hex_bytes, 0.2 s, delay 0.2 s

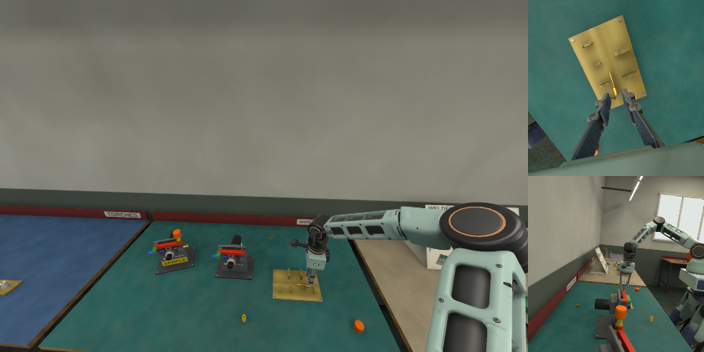R 189 695 471, 0 100 5, 16 -5 99, 26. Base. Camera 770, 0 44 90, 100 0 0

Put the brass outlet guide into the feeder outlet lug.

7F77FF806800800800D05800800800
